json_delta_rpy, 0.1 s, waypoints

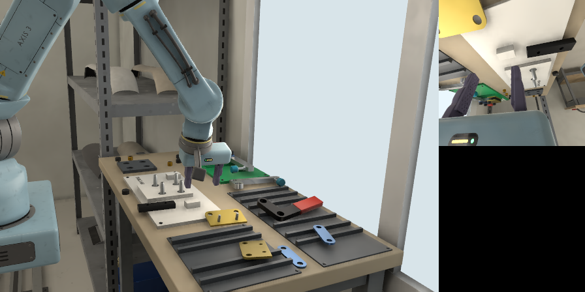R 456 -116 65, 1 31 -95, -100 5 1, 55. Base. Camera 160 -897 352, 41 88 -24, 91 -42 3

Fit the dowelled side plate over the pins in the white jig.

{"arm": {"position": {"x": 15.2, "y": -54.7, "z": -4.8}, "rotation": {"roll": -3.2, "pitch": 0.0, "yaw": -1.0}}, "base": {"forward": 0.0, "left": 0.2, "turn_left": 0.0}}
